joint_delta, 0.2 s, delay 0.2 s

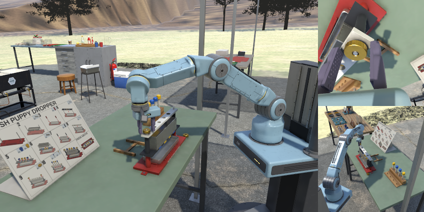R joints -14 52 -6 51 -23 94 57, 711 132 185, -1 0 -100, 97 24 -1, 43. Torso joints 514. Camera 799 1012 596, -17 -93 -33, -98 19 -2

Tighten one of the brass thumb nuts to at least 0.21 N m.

R531481610538418475062500
